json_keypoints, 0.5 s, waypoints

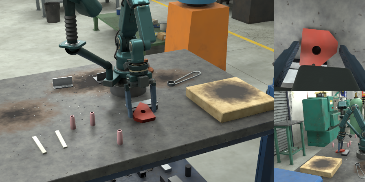R 136 -203 833, 11 -11 -99, -70 -71 0, 80. Camera 553 -1313 1466, -33 84 -42, 93 36 -2
{"arm": {"points": [122.3, -190.6, 951.3, 171.0, -167.6, 833.0, 101.0, -239.0, 832.6]}}

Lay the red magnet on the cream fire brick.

{"arm": {"points": [122.1, -190.5, 951.1, 163.8, -175.1, 832.8, 107.8, -231.5, 832.4]}}
